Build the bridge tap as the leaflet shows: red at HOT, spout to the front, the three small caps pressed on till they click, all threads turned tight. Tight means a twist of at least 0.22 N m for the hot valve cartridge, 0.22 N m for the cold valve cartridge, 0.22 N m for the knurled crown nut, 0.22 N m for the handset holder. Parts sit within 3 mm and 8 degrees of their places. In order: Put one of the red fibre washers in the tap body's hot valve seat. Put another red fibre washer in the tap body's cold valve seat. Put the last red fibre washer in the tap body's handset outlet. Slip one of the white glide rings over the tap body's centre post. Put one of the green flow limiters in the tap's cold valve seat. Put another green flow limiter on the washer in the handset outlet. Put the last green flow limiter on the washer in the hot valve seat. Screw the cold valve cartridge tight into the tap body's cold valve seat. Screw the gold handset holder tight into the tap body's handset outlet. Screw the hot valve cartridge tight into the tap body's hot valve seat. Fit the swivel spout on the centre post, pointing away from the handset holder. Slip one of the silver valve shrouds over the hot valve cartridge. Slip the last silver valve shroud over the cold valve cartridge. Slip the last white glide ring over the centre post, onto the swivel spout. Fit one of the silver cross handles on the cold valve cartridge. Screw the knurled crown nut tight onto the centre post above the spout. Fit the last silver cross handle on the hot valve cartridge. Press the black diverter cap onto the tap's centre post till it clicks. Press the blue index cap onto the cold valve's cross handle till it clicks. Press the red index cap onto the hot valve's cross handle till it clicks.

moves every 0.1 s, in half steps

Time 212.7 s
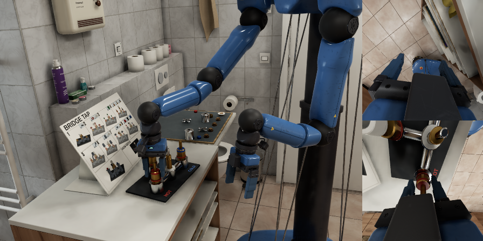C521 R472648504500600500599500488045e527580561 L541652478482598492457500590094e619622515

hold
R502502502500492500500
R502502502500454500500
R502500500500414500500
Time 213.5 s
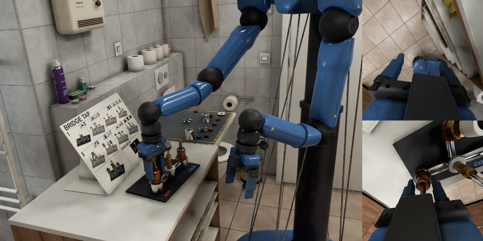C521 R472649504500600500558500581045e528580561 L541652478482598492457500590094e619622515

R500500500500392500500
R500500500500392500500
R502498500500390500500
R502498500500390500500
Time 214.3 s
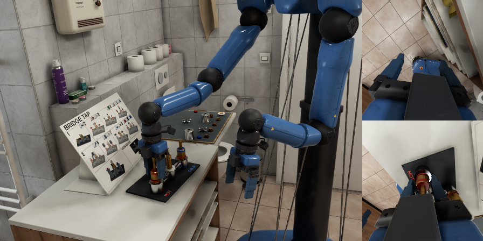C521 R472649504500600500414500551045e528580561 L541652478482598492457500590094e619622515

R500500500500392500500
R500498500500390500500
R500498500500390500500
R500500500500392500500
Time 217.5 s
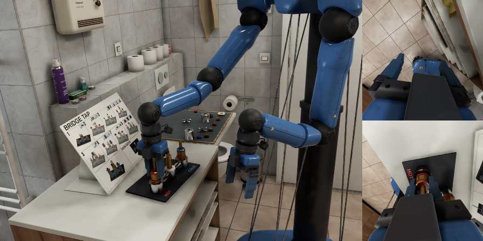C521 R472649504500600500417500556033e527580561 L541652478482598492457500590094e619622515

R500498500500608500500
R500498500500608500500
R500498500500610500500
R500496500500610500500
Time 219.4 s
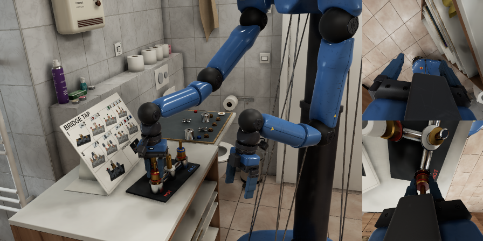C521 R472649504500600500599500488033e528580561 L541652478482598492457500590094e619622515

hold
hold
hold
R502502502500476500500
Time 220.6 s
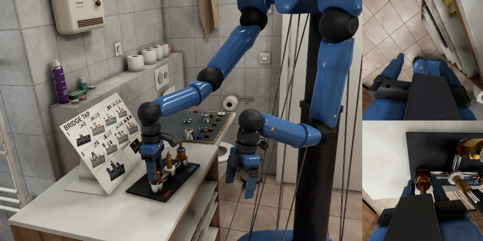C521 R472649504500600500521500598046e527580561 L541652478482598492457500590094e619622515

R502498502500392500500
R502500500500392500500
R500500500500390502500
R500498500500390502500
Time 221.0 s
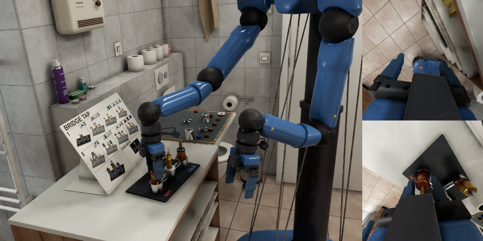C521 R472649504500600500442500581046e528580561 L541652478482598492457500590094e619622515

R502500500502392500500
R500498500500392500500
R500498500500392500500
R500500502500390500500
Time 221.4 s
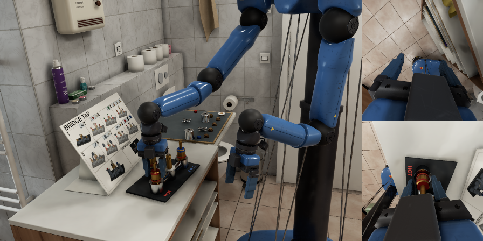C521 R472649504500600500401500512046e528580561 L541652478482598492457500590094e619622515

R500500500500390500500
R500500500500392500500
R500498500500392500500
R500500500500392500500
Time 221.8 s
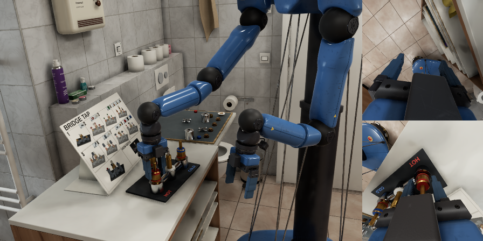C521 R472649504500600500424500435046e527579561 L541652478482598492457500590094e619622515

R500500500500390502500
R500498500500390502500
R502498500500392500500
R502500500500418500500
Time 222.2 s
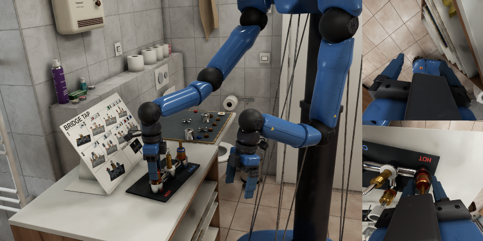C521 R472649504500600500497500400046e528580561 L541652478482598492457500590094e619622515

R500500502500460500500
hold
hold
R500500500500500500476
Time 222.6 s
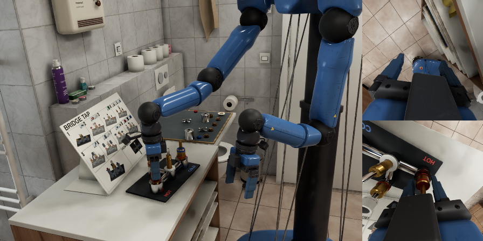C521 R472649504500600500515500401046e528580561 L541652478482598492457500590094e619622515

hold
hold
hold
hold
hold
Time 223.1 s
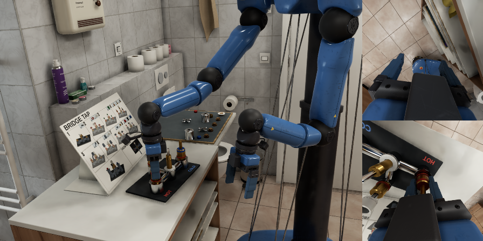C521 R472649504500600500515500401033e528580561 L541652478482598492457500590094e619622515

R500498500500526500500
R500498500500570500500
R500498500500598500500
R502498500500608500500
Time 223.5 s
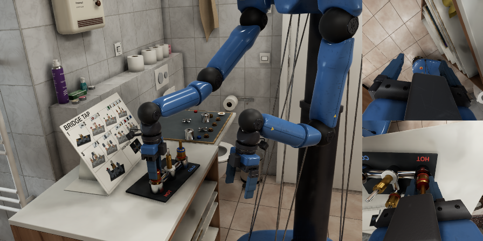C521 R472649504500600500461500408033e528580561 L541652478482598492457500590094e619622515

R502498500500610500500
R500498500500608500500
R500498500500608500500
R500498500500608500500
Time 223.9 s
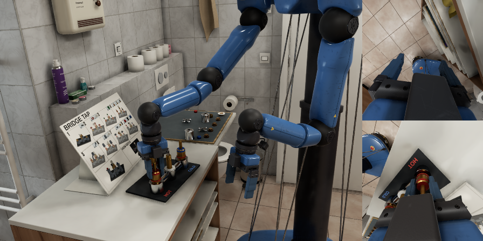C521 R472649504500600500406500467033e527580561 L541652478482598492457500590094e619622515

R500498500500608500500
R500498500500610500500
R500498500500610500500
R500498500500608500500
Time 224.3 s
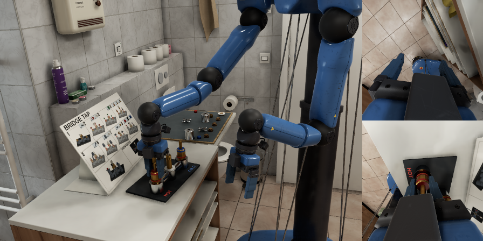C521 R472649504500600500412500547033e527580561 L541652478482598492457500590094e619622515

R500498500500608500500
R500498500500610500500
R500498500500610500500
R500498500500608500500
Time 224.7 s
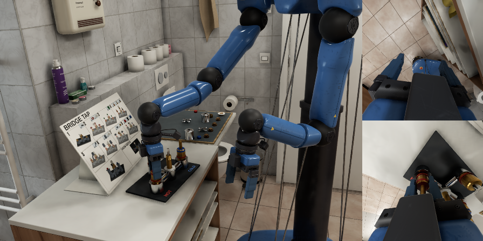C521 R472649504500600500475500597033e527580561 L541652478482598492457500590094e619622515

R500498500500608500500
R500498500500610500500
R500498500500610500500
R500498500500608500500
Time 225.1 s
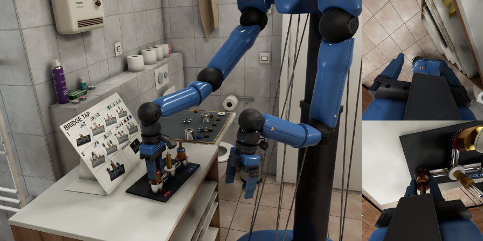C521 R472649504500600500555500584033e528580561 L541652478482598492457500590094e619622515

R500498500500608500500
R500496500500610500500
R500498500500610500500
R500498500500612500500
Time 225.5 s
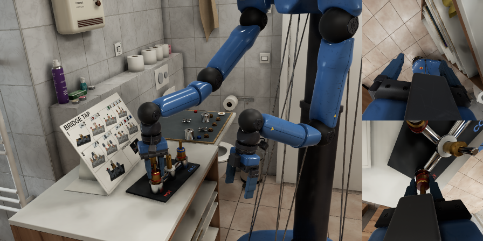C521 R472649504500600500598500517034e528580561 L541652478482598492457500590094e619622515

R500498500500588500500
R500498500500542500500
hold
hold
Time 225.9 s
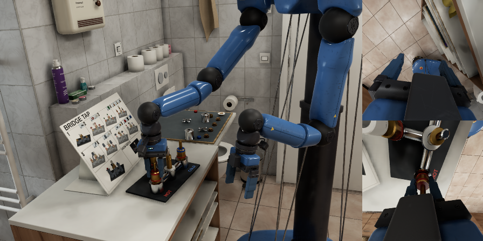C521 R472649504500600500599500489033e527580561 L541652478482598492457500590094e619622515

R500500500500504500513
hold
hold
hold
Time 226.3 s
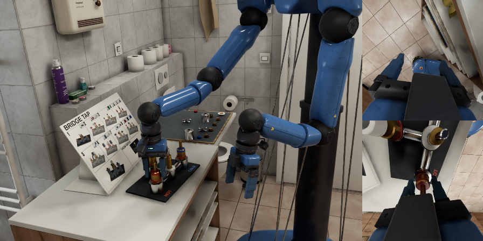C521 R472649504500600500599500488046e527579561 L541652478482598492457500590094e619622515

hold
hold
R502482502
R502464502
R500442500498500502500
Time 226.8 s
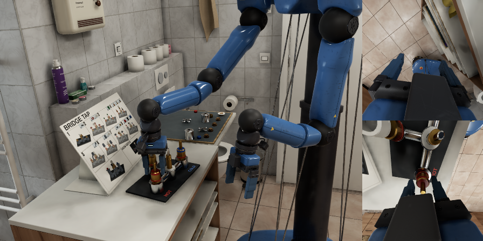C521 R472645504500600500599500488046e528581562 L541652478482598492457500590094e619622515

R498422502496498504500
R499412514493490509500
R499414530489482513500
R499438556489468517500
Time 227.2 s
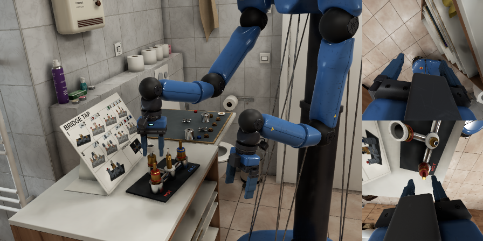C521 R472627507493600494600506495046e531588566 L541652478482598492457500590094e619622515

R499466578492454521508
R498492591496448520500
R498508595500446520500
R498516597506446522500
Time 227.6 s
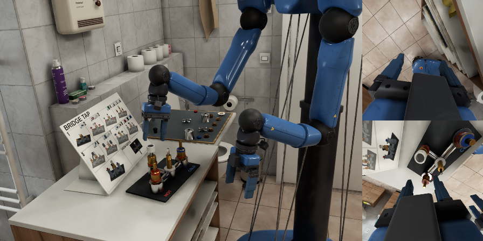C521 R472623526482597484593522530054e537602580 L541652478482598492457500590094e619622515

R500518596510448521500
R501518598514446517500
R499518600515446515500
R497518601518448517500
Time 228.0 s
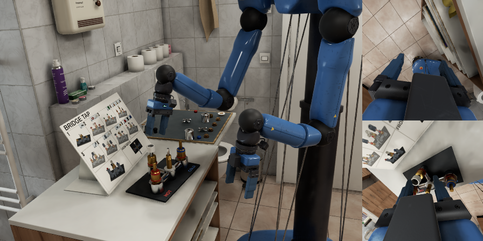C521 R471627548475595483569530566054e545612594 L541652478482598492457500590094e619622515

R497518601518450519500
R497516601519448516500
R495516601523448512500
R493518603527450508500
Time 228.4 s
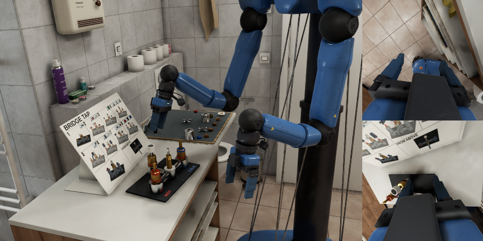C521 R471631570469594486534525591054e552617604 L541652478482598492457500590094e619622515

R493518603528450502500
R491518603528448500500
R487516604526448502500
R485516606524448502500
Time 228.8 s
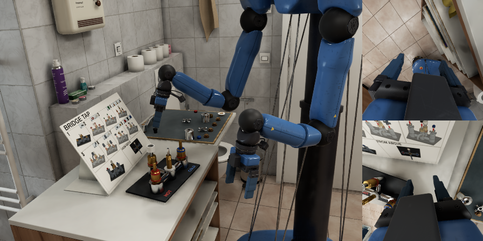C521 R468635593472596493495506600054e553618611 L541652478482598492457500590094e619622515

R483516606524448502500
R481516606524450498500
R479516606523450492500
R475516605521450488500
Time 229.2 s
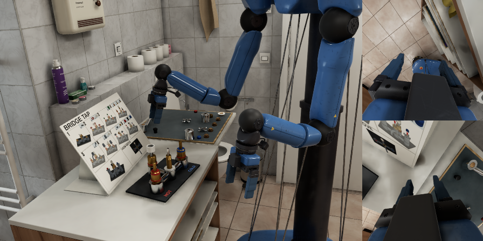C521 R464638616475597499457490590054e550617617 L541652478482598492457500590094e619622515

R471516603517452486500
R466514599513452485500
R464514597511454483500
R460512596506456481500
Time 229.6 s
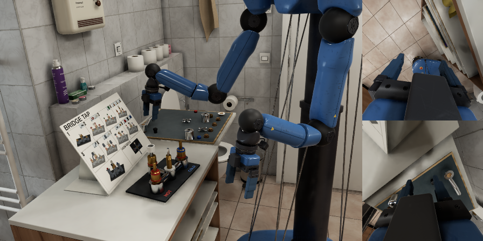C521 R457642638487599502427489567054e539612624 L541652478482598492457500590094e619622515

R454512592502458480500
R451516587501462484500
R455522578499466488500
R468526553499476494500
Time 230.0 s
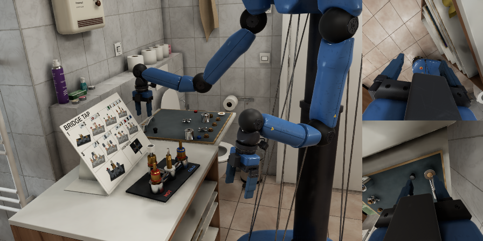C521 R447646658500600499410500543054e523599635 L541652478482598492457500590094e619622515

R482524526502488500500
R493516507
R498504500
hold
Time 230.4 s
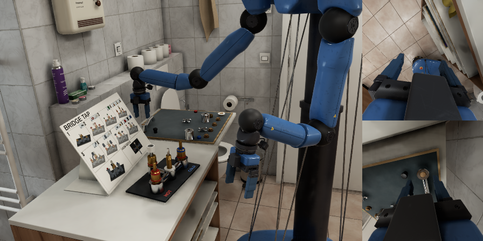C521 R445650661500600500407500538054e521597637 L541652478482598492457500590094e619622515

hold
hold
hold
hold
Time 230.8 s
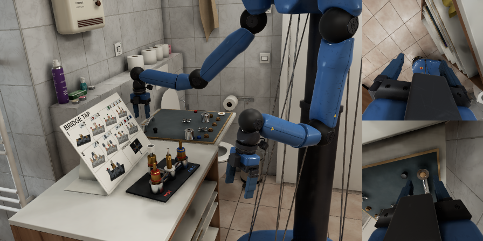C521 R445650661500600500408500538054e521597636 L541652478482598492457500590094e619622515

R498500498
hold
hold
hold
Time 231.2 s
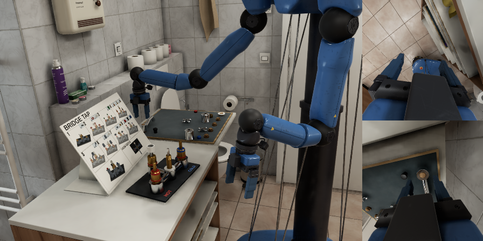C521 R445650661500600500408500538054e521597636 L541652478482598492457500590094e619622515

R500510500500498500500
R500526500500496500500
R502546500500496500500
R502558500500496500500
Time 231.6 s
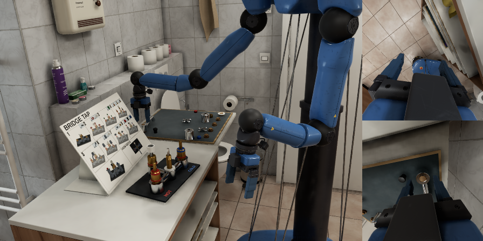C521 R445658661500600500407500536054e521597636 L541652478482598492457500590094e619622515

R500552502
R498536502
R500524500
R502518500
